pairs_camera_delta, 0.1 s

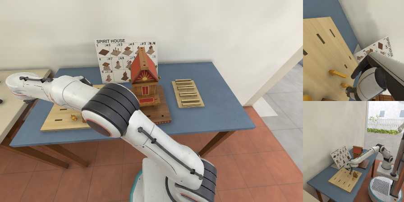R -365 -14 718, 47 53 70, -7 -77 63, 15, tips 22 40 177, 22 92 178, 9 62 106, -14 57 94, -30 55 85. Base. Head -4 51. Camera 614, 0 -63 -78

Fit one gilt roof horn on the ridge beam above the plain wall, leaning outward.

position x=+2 y=+5 z=+4 rotation rx=-0.1 ry=-0.2 rz=-0.1 grip=-1 thumb thumb_x=+0 thumb_y=+0 thumb_z=+0 index index_x=+0 index_y=+0 index_z=+0 middle middle_x=+0 middle_y=+0 middle_z=+0 ring ring_x=+0 ring_y=-1 ring_z=-1 little little_x=+0 little_y=+0 little_z=+0 | base forward=+0 left=+0 turn_left=+0.0
